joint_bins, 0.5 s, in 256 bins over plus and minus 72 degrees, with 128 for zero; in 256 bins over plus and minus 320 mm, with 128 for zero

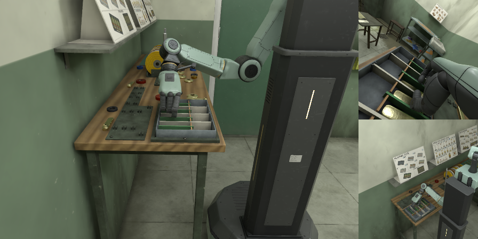R joints -100 21 89 41 -99 -69, -152 488 32, -7 0 -100, -100 -1 7, 14, tips 22 32 129, 23 79 131, 8 53 87, -14 48 78. Torso joints 672. Base. Camera -985 474 407, 90 -1 -43, 0 -100 2

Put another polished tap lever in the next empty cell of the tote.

128 128 129 128 127 129 29 128 128 128 128 128 128 128 128 128 128 128 128 128 128 128 128
